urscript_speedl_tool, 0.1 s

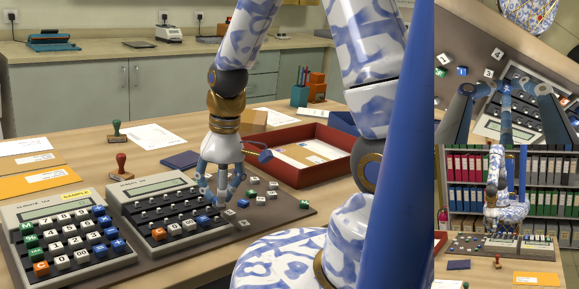R 27 415 772, -1 100 1, -84 0 -54, 19, tips 0 -16 145, 16 8 146, -16 9 146. Base. Camera 487, 2 36 93, 100 -6 0

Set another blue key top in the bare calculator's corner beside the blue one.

speedl(in_tool([0.039, 0.041, 0.015, -0.02, 0.01, -0.27]), a=5)
rq_move(248)
set_thumb([0.000, -0.011, 0.003])
set_index([-0.012, -0.001, -0.003])
set_middle([0.000, 0.000, 0.000])
set_base([0.000, 0.000, 0.00])
